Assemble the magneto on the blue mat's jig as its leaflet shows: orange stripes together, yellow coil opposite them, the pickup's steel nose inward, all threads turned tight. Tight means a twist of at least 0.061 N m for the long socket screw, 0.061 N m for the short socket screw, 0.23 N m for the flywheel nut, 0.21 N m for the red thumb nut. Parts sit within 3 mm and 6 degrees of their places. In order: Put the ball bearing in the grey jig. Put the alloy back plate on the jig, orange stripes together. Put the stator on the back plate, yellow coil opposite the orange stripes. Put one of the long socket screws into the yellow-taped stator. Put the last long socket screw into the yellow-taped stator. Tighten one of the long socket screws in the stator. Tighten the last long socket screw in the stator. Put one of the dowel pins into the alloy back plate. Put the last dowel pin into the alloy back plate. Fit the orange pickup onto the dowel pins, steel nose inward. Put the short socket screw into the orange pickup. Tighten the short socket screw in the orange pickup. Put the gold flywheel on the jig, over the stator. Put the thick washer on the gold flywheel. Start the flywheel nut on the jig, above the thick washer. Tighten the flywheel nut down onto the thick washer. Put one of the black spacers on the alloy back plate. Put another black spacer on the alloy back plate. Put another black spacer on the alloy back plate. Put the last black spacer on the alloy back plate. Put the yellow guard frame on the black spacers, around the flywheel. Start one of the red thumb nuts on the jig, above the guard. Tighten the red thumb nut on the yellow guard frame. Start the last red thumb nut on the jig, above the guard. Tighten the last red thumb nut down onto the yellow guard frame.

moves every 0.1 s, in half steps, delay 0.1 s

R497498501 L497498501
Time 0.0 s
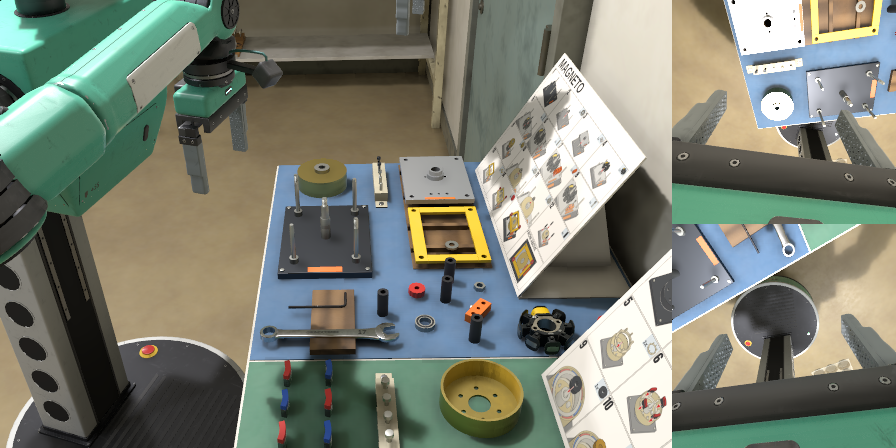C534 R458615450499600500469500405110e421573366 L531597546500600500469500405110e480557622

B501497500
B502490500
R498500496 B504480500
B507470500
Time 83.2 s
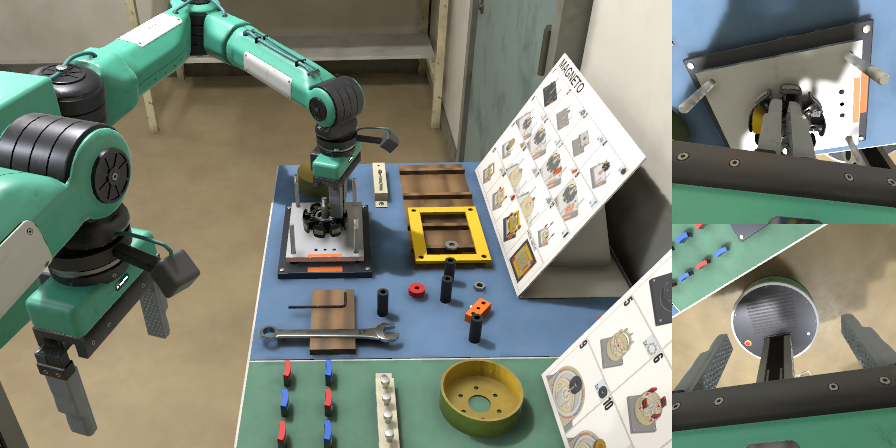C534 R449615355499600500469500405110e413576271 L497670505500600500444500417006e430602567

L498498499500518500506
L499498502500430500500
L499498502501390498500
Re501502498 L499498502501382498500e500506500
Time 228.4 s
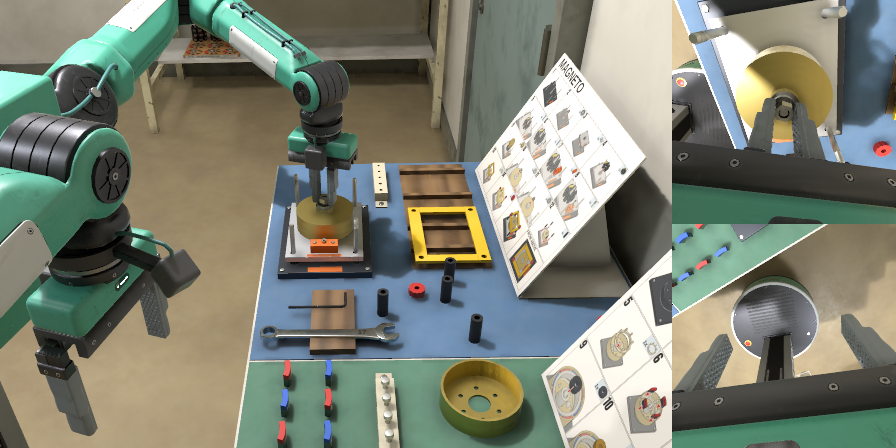C534 R449615355499600500469500405110e413575271 L491663505500600500585500448018e426586567

L498496499498614499500
L498496499501614498500e502510501
L498498499501614498500
L498496499500614500500
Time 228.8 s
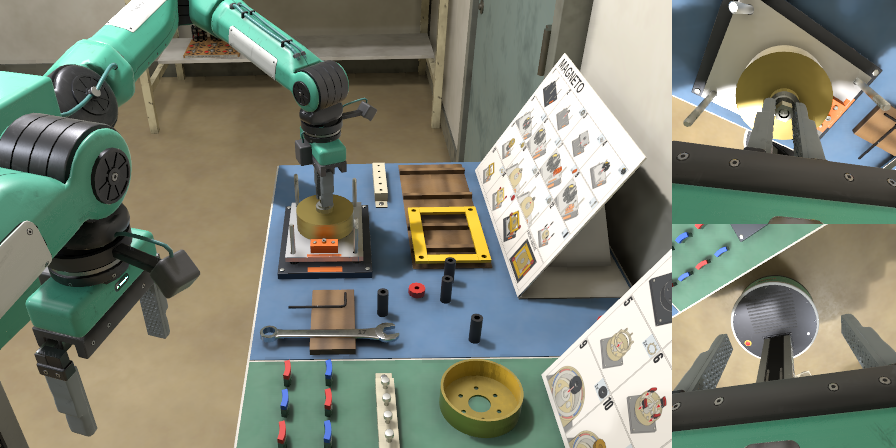C534 R449615355499600500469500405110e413576271 L491663505500600500514500401018e426587567

L498496499500614500500
L498498499500614500500
L498496499498614499500
L498496499498614499500
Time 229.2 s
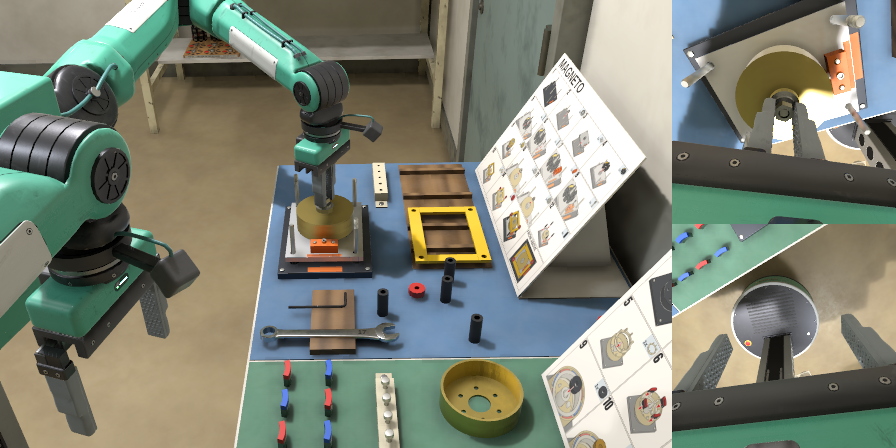C534 R449615355499600500469500405110e413576271 L491663505500600500433500425018e426586567

L498498499501614498500
L498498499501614498500
L498496499501614498500
L498496499499614497500
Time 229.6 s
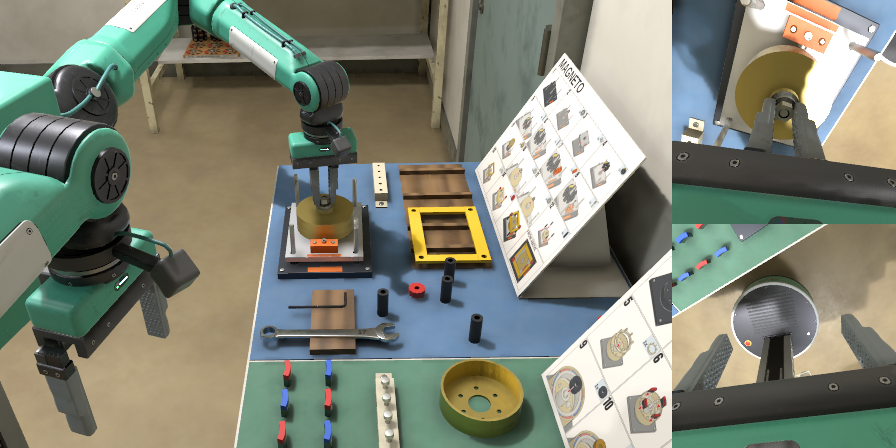C534 R449615355499600500469500405110e413576271 L491663505499600500400499503018e426586567

L500496500499614497500e499508502
L500498500501614498500
L500498500501614498500
L500498500498614499500
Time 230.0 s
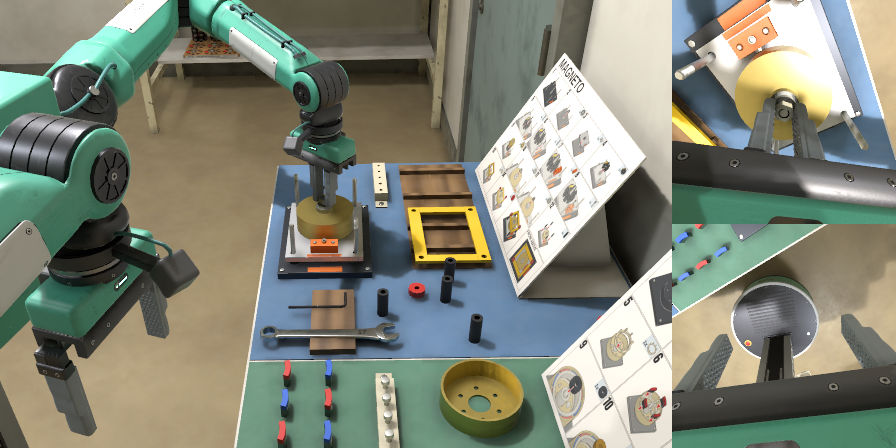C534 R449615355499600500469500405110e413576271 L491663505500600500430500571018e426587567

L500498500498614499500
L498498499499614497500
L498498499501606498500
L498498499500564500500
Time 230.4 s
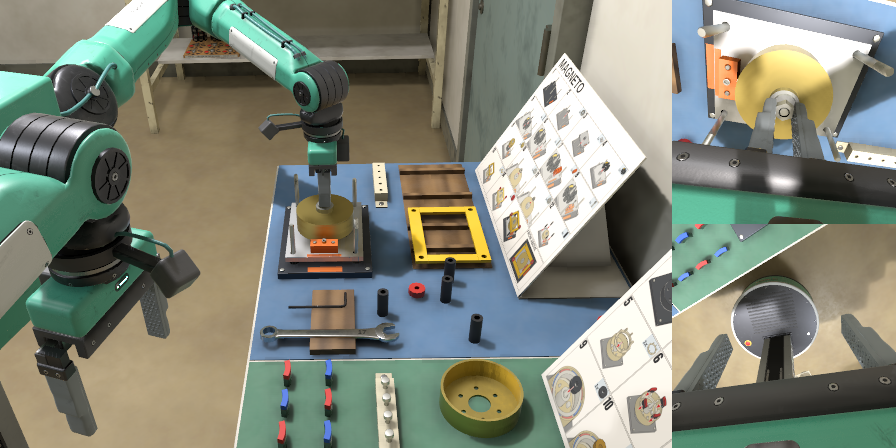C534 R449615355499600500469500405110e413576271 L492663505500600500518500598016e426587567

L498496499500522500500
hold
hold
L497496501500450500510
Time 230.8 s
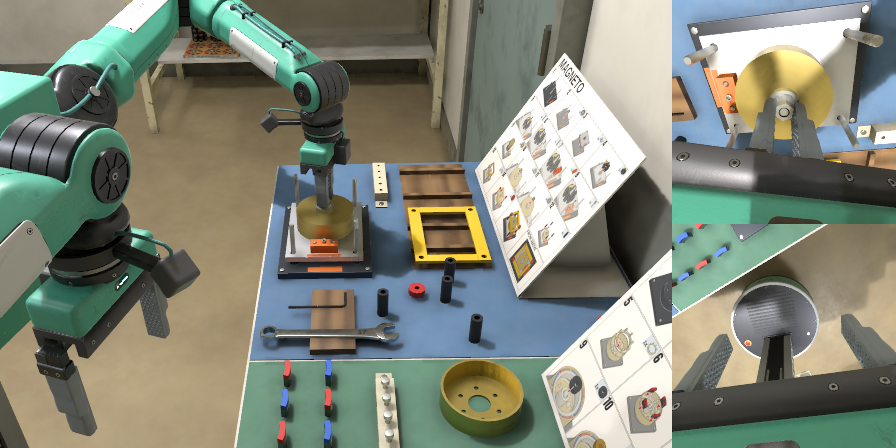C534 R449615355499600500469500405110e413576271 L492663505500600500528500596016e426587567

L497496501500402500508
L498498499500388500500
L497498498500386500500
L497498498500386500500
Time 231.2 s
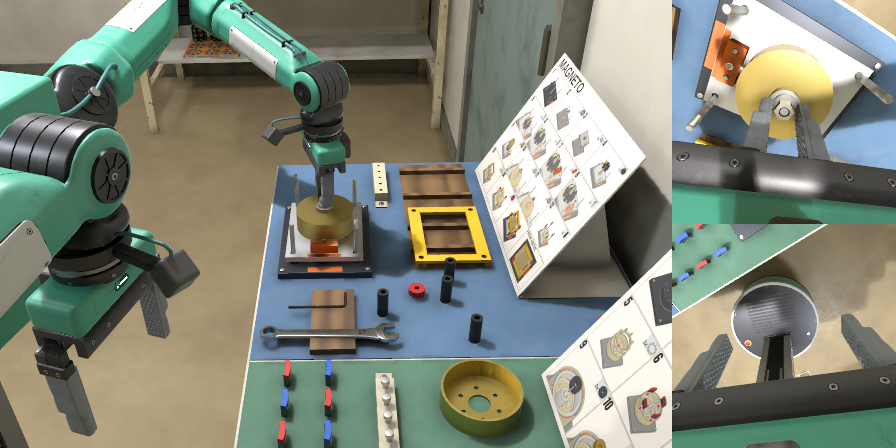C534 R449615355499600500469500405110e413576271 L492663505500600500451500587024e426586567

L498498499500386500500
L498498499500386500500e501510503
L497498501500386500500
L496498499500386500500
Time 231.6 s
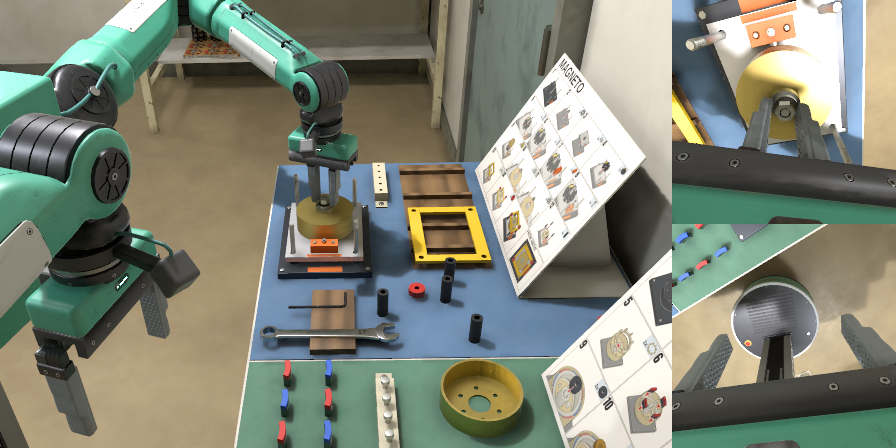C534 R449615355499600500469500405110e413575271 L492663505500600500404500529024e426587567

L497498498499386502500
L498496499499386502500
L498498499500386500500
L498498499502386501500
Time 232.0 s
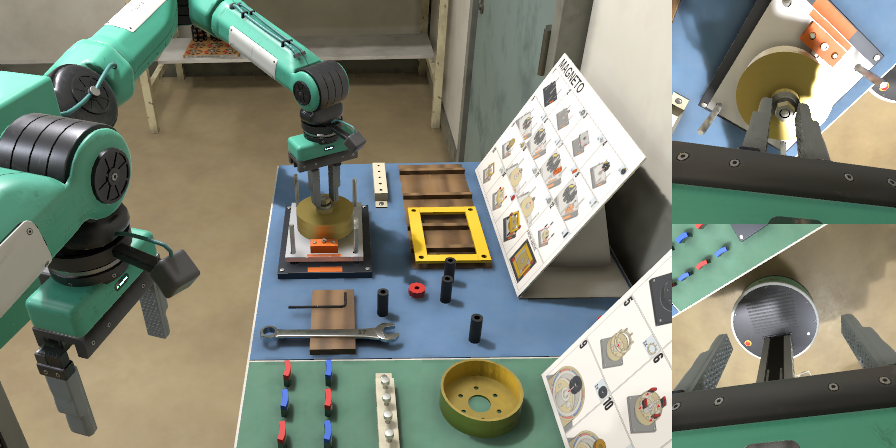C534 R449615355499600500469500405110e413575271 L492663505500600500417500445024e425586567

L497498498500386500500
L498498499500386500500
L497496501500386500500
L497496501500386500500
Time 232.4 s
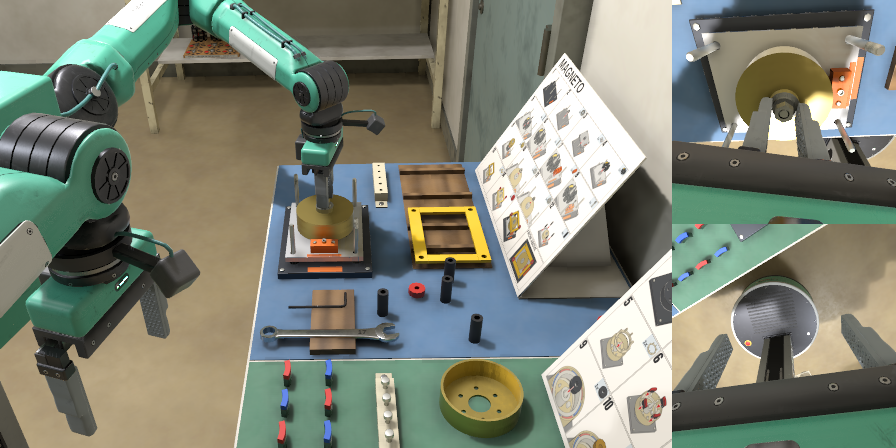C534 R449615355499600500469500405110e413575271 L492663505500600500489500401024e426586567

L497498498500386500500
L497498498500386500500e501508503
L498498499500386500500
L498498499500386500500
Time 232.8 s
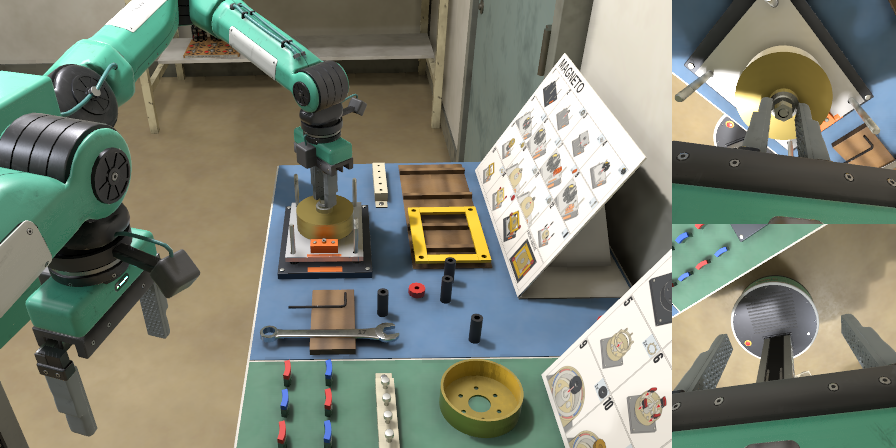C534 R449615355499600500469500405110e413575271 L492663505500600501569500428024e426586567

L498498499500386500500
L498498499498386499500
L496498499498402499476
L496498499500484500500
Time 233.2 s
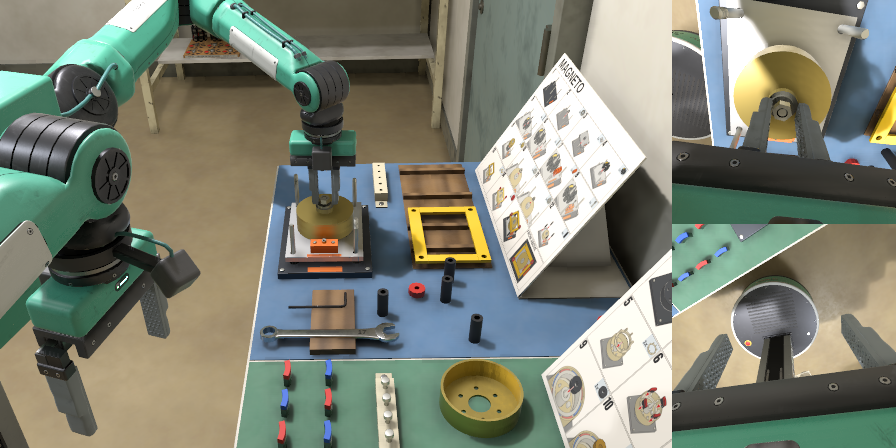C534 R449615355499600500469500405110e413575271 L492663505500600500600500505024e426586567

L498498499500570500500
L498498499500608500500
L498498499501614498500
L498498499501614498500
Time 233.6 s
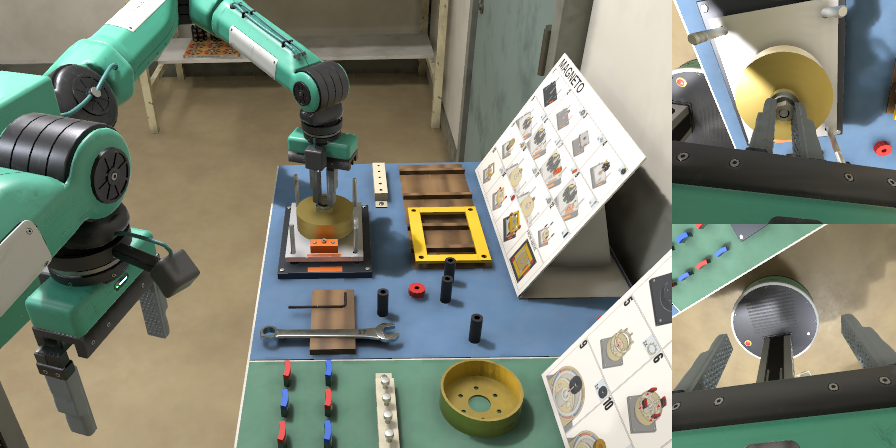C534 R449615355499600500469500405110e413575271 L491663505500600500585500448016e426586567

L498498499500614500500e501510503
L498498499500614500500
L498498499500614500500
L498498499498614499500
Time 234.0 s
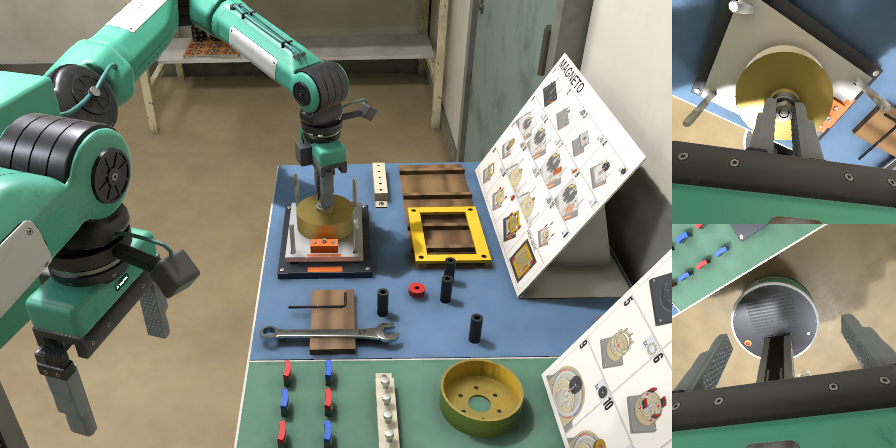C534 R449615355499600500469500405110e413575271 L491663505500600500525500403016e426587567

L498498499498614499500
L498498499501614498500
L498498499501614498500
L498498499498614499500
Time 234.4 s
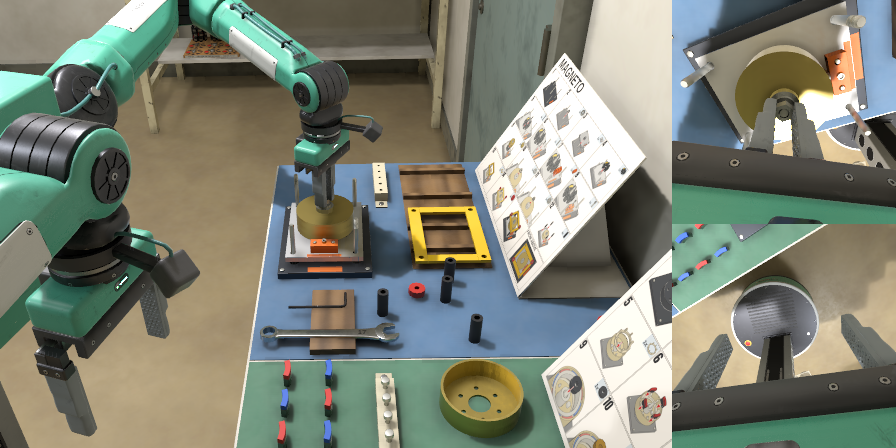C534 R449615355499600500469500405110e413575271 L491663505500600500434500425016e426586567

L498498499498614499500
L498498499501614498500
L498498499501614498500e501512503
L498498499500614500500
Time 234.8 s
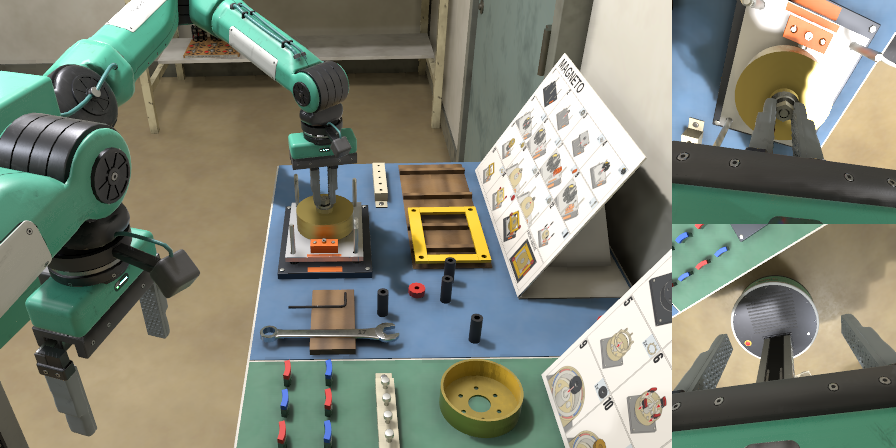C534 R449615355499600500469500405110e413575271 L491663505500600500400500492016e426586567

L498498499500614500500
L498498499499614497500
L498498499499614497500
L498496499500614500500
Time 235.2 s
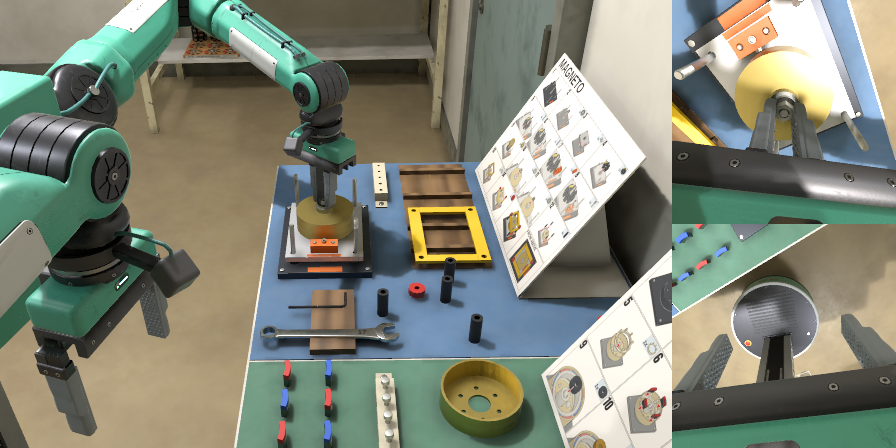C534 R449615355499600500469500405110e413575271 L491663505500600500438500578016e426587567

L498496499500614500500
L498496499499614497500
L498496499499598497510
L498496499498518499508
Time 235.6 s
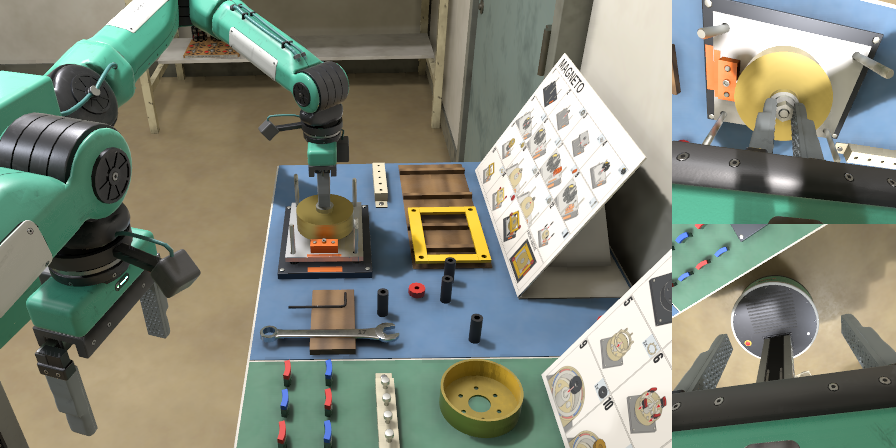C534 R449615355499600500469500405110e413575271 L491664505500600500508500600016e426587567

L498498499500432500500
L498498499500392500500
L498498499500386500500
L497498501500386500500
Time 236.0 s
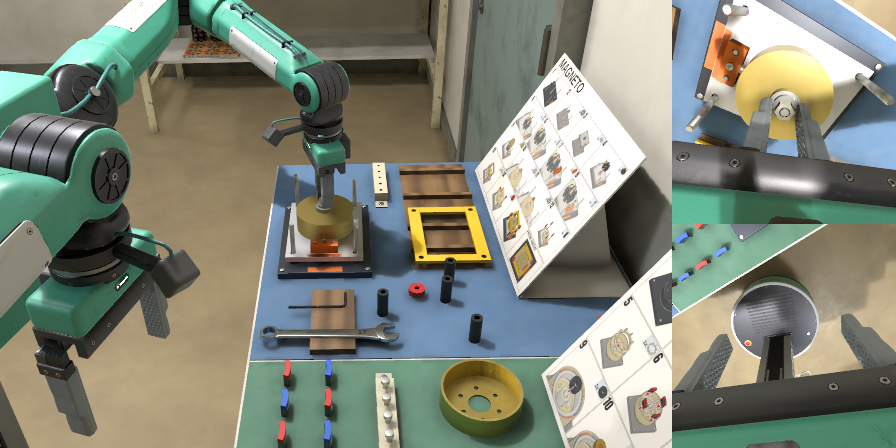C534 R449615355499600500469500405110e413575271 L492663505500600500460500592024e426587567

L498498499500386500500
L497496498500386500500e502512501
L497498498500386500500
L498498499500386500500
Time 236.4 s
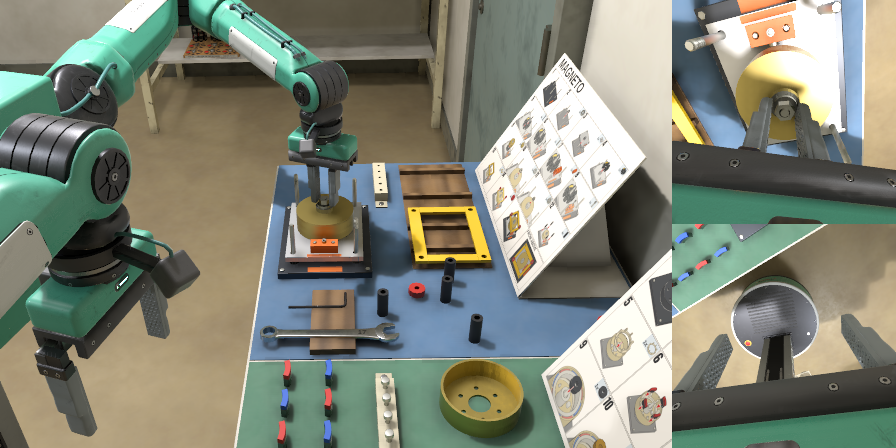C534 R449615355499600500469500405110e413575271 L492663505500600500404500529024e426587567

L498498499500386500500
L497498501499386502500
L497498501499386502500
L498498499500386500500
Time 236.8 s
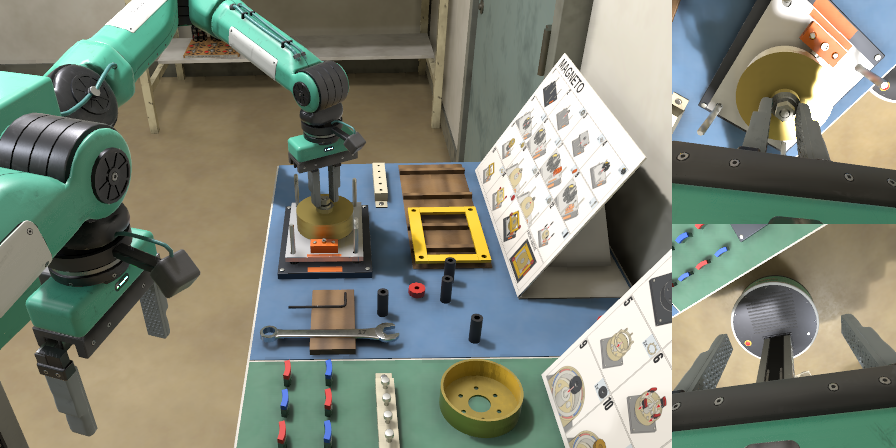C534 R449615355499600500469500405110e413575271 L492663505500600500416500445024e426587567

L497498498500386500500
L497498498500386500500
L498496499500386500500
L498496499499386502500
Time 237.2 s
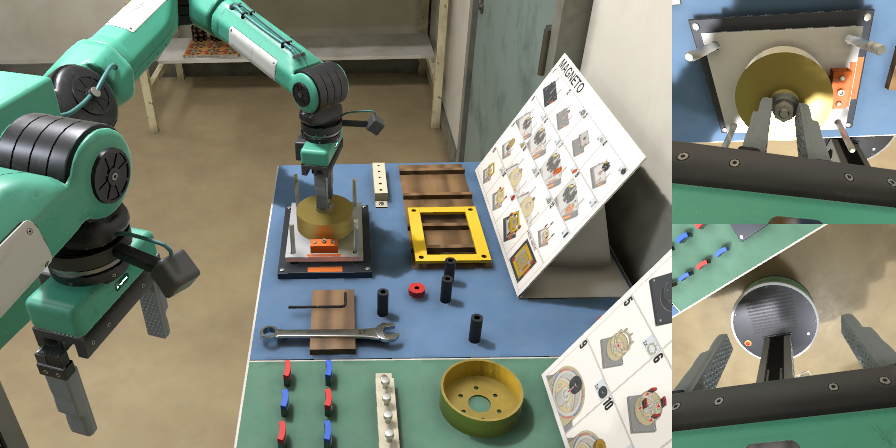C534 R449615355499600500469500405110e413575271 L492663505500600500489500401024e426586567

L497498501499386502500
L497498501500386500500
L497498498500386500500
L497498498500386500500e501512503
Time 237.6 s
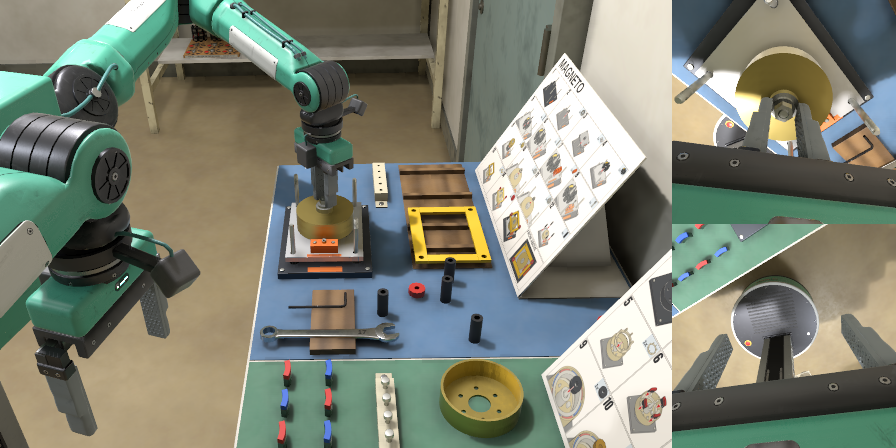C534 R449615355499600500469500405110e413575271 L492663505500600500576500435024e426586567

L498498499500386500500
L498498499500386500500
L496498499500394500500
L498498499500434500500
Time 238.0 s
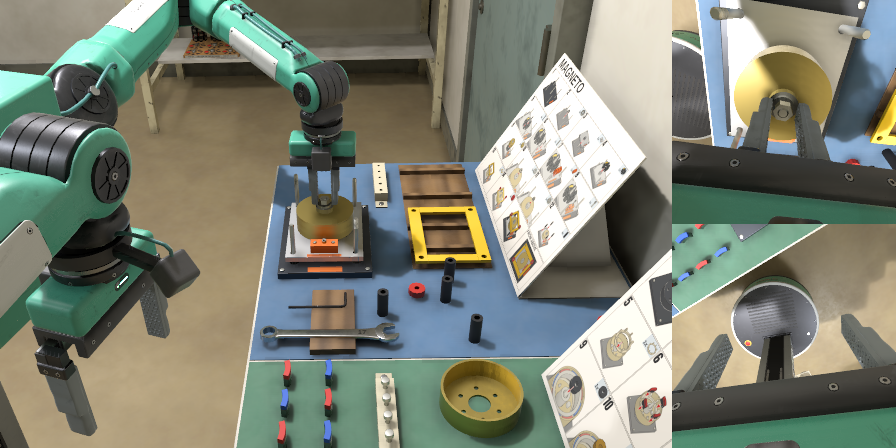C534 R449615355499600500469500405110e413575271 L492663505500600500599500515024e426587567

L498498499
hold
hold
L497496498500548500476
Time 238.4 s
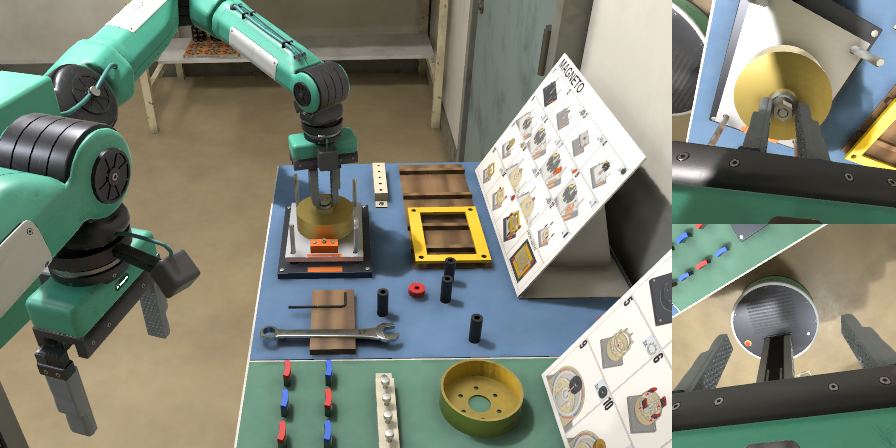C534 R449615355499600500469500405110e413575271 L492664505500600500597500524024e426587567

L498496499500596500500
L500498500501614498500
L500498500501614498500
L498498499498614499500
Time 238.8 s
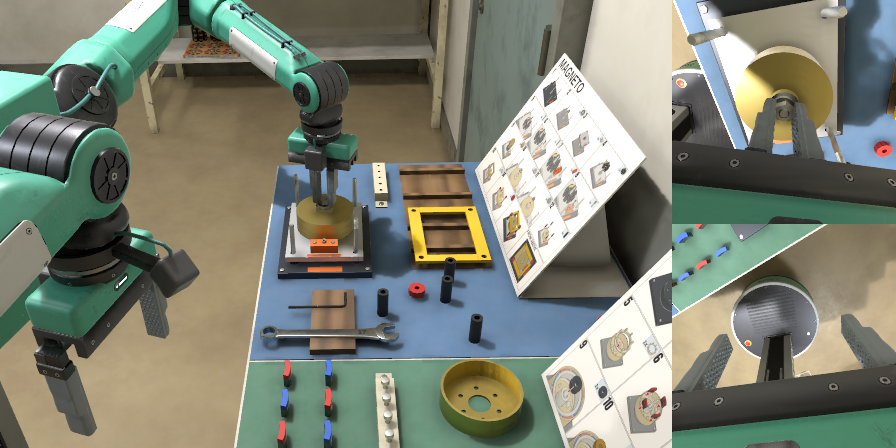C534 R449615355499600500469500405110e413575271 L491663505500600500590500457016e426587567

L498498499498614499500
L498498499501614498500
L498496499501614498500
L498496499501614498500
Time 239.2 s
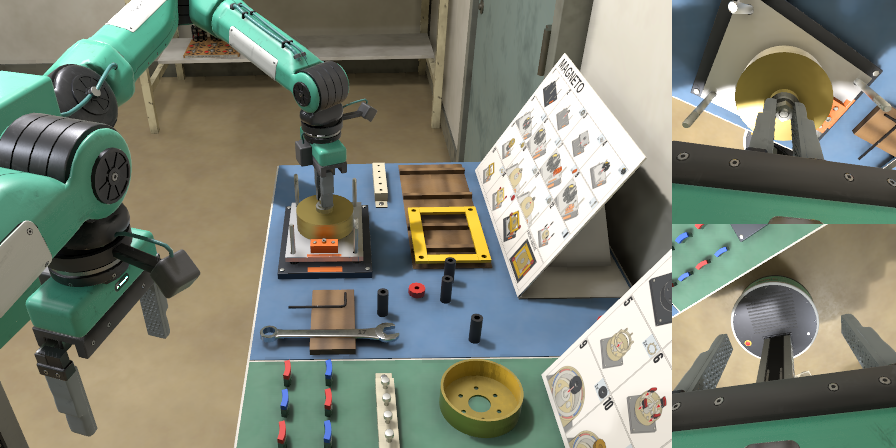C534 R449615355499600500469500405110e413575271 L492664505500600500514500401016e426586567

L498496499500614500500
L498496499500614500500
L498496499499614497500
L498496499499614497500e499508502
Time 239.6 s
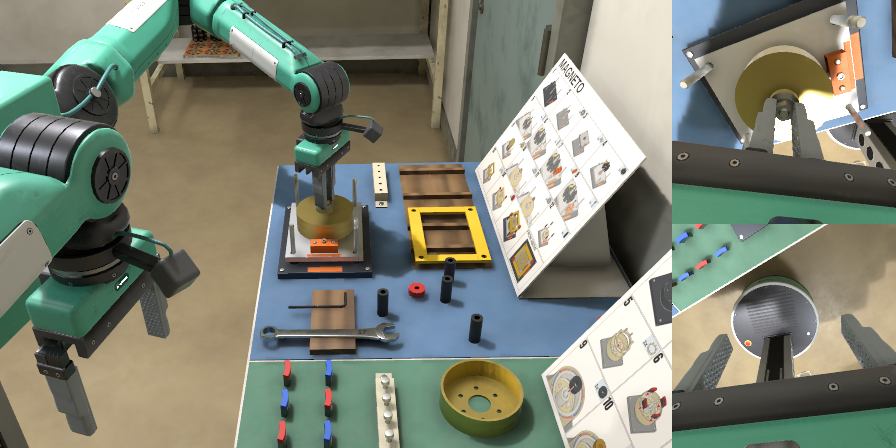C534 R449615355499600500469500405110e413575271 L491664505499600500442500419016e426586567

L498496499501614498500
L498496499501614498500
L498496499501614498500
L500496500501614498500
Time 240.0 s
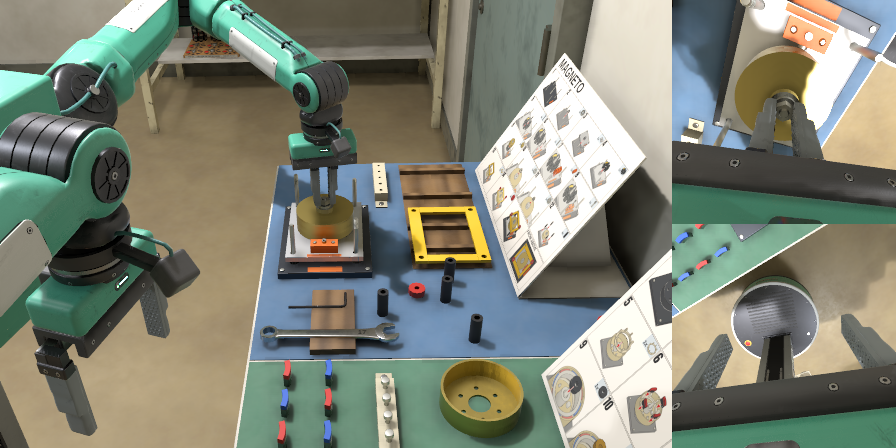C534 R449615355499600500469500405110e413575271 L491664505500600500400500492016e426587567

L500496500501614498500
L500496500501614498500
L500496500498614499500
L500496500498614499500
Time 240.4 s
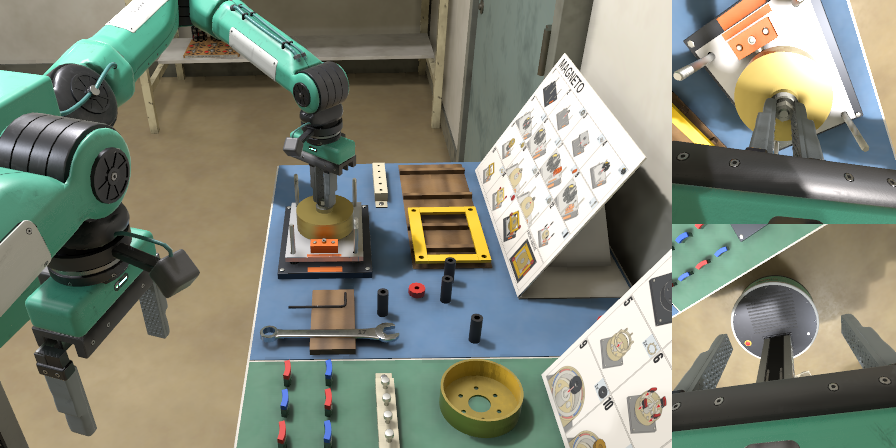C534 R449615355499600500469500405110e413575271 L491664505499600500438500579016e426587567

L500496500499614497500
L500496500499614497500
L500496500499598497510
L500496500499516497508
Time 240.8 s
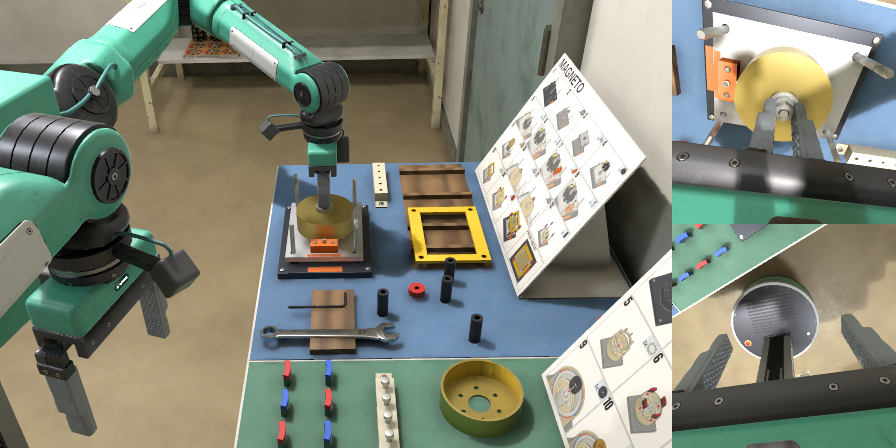C534 R449615355499600500469500405110e413575271 L491664505499600500516500599020e426587567

L498496499501430498500e503508499
L497496498500394500500
L497498498500386500500
L498498499500386500500
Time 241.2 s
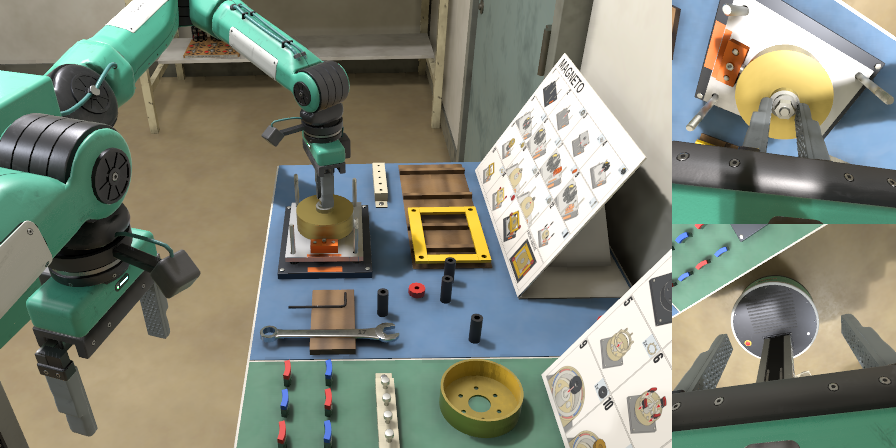C534 R449615355499600500469500405110e413575271 L492663505500600500450500587024e426587567

L498498499500386500500
L497498501500386500500
L496498499500386500500
L497498498500386500500
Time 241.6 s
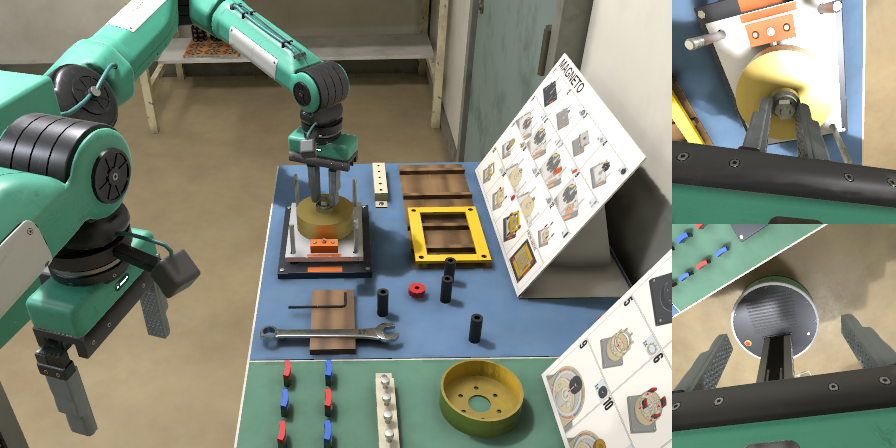C534 R449615355499600500469500405110e413575271 L492663505500600500404500529024e426586567

L498498499500386500500
L498498499500386500500e501510503
L498496499500386500500
L498496499499386502500
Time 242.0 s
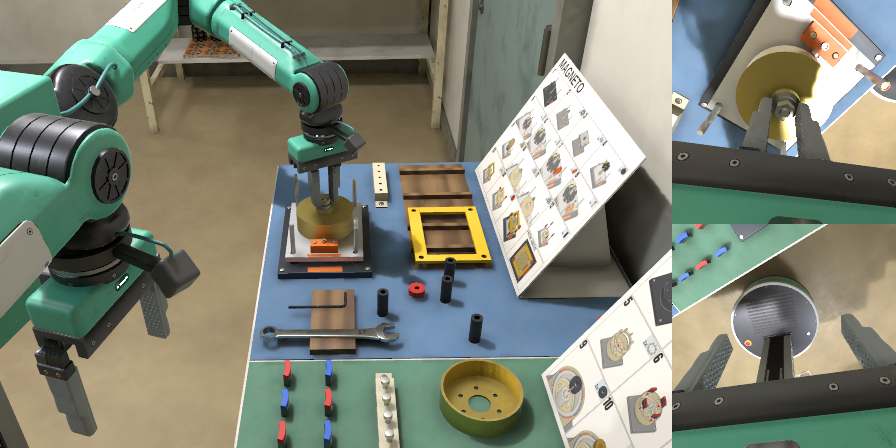C534 R449615355499600500469500405110e413575271 L492663505500600500417500445024e426587567

L496498499499386502500
L496498499500386500500
L498498499500386500500
L498498499500386500500
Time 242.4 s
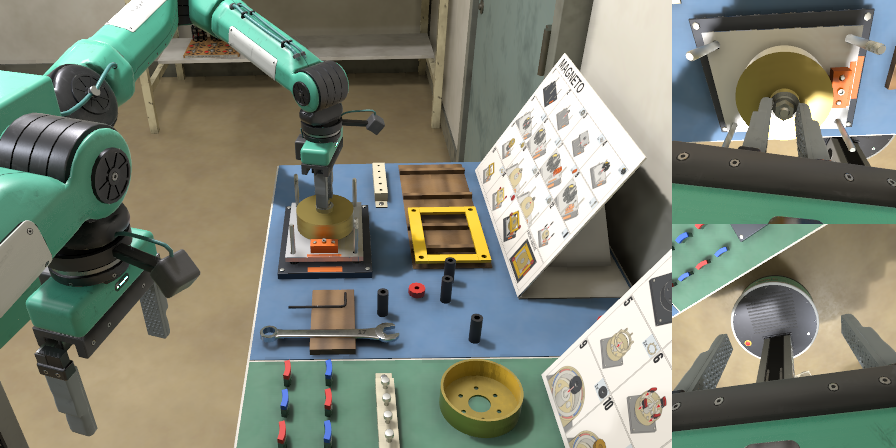C534 R449615355499600500469500405110e413575271 L491663505500600500489500401024e426586567

L498498499500386500500
L498498499500386500500
L498498499500386500500
L497498498500386500500
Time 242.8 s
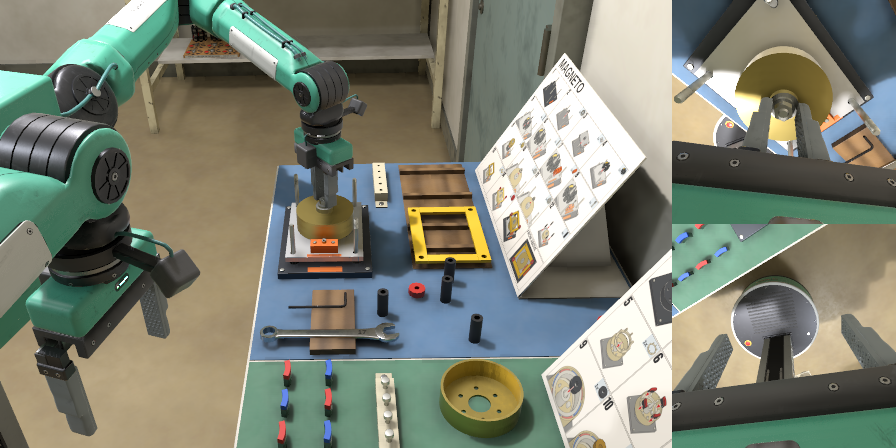C534 R449615355499600500469500405110e413575271 L492663505500600500576500435024e426586567

L497498498500386500500
L497498501500386500500e502508501
L497498501500402500476
L498496499500484500500
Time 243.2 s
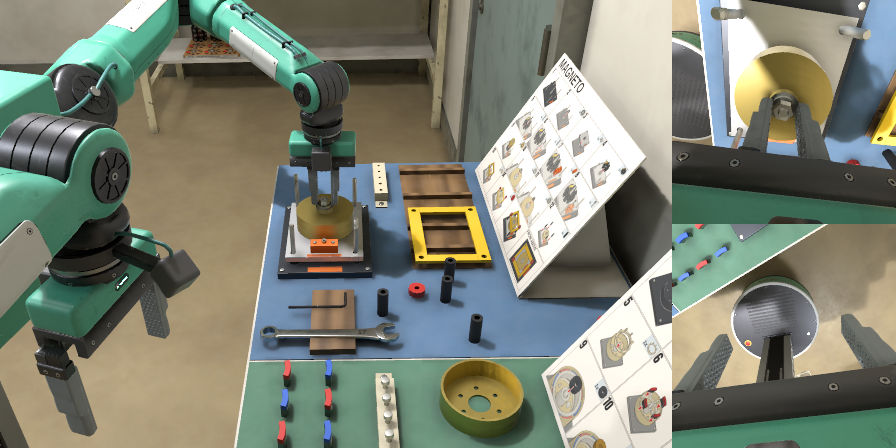C534 R449615355499600500469500405110e413575271 L491663505499600500599501512018e426587567

L499498497498570499500
L499498497498606499500
L498498499501614498500
L498498499501616498500
